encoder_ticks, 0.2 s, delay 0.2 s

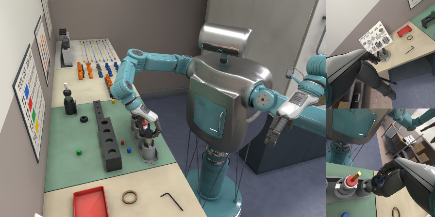R joints 115 18 -103 71 141 -77 -79, 499 -30 987, 0 -1 -100, -58 81 -1, 34, tips 15 22 124, 24 71 125, 7 72 125. L joints 35 90 35 120 102 -109 32, 339 411 1181, 0 0 -100, -100 0 0, 96, tips 15 12 123, 21 -106 124, 4 -106 125. Torso joints 234. Base. Camera 980 618 1604, -56 -65 -52, -77 63 4
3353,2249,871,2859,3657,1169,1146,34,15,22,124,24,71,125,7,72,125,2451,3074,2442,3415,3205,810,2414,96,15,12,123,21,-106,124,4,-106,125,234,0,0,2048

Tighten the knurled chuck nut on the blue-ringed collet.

3533,2363,683,3191,3491,1633,1810,20,17,41,120,22,61,123,6,61,122,2451,3072,2439,3416,3202,810,2413,96,15,12,123,21,-106,124,4,-106,125,235,0,0,2048
